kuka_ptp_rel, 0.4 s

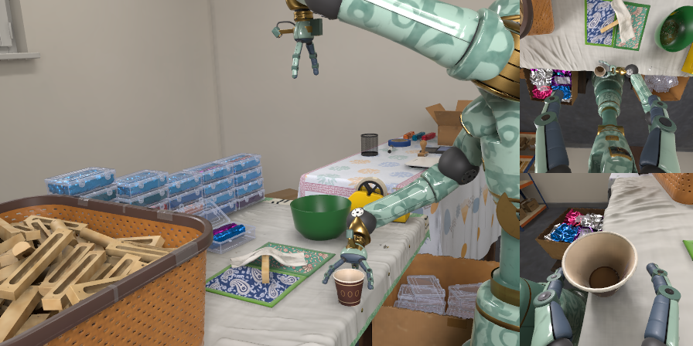R joints 26 12 -52 59 99 -56 -10, 322 71 38, -13 88 -45, 99 15 0, 82, tips 0 -47 97, 0 46 97. L joints 120 23 -96 83 -65 98 -30, 410 46 463, 0 0 -100, 0 -100 0, 83, tips 0 50 96, 0 -49 97. Torso joints 457. Camera -28 971 503, 50 -83 -23, -86 -50 -6

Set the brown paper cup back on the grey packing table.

R: PTP_REL {A1 -0.56, A2 5.29, A3 0.93, A4 7.36, A5 0.13, A6 -1.55, A7 3.81}
R: GRIP(82.4)
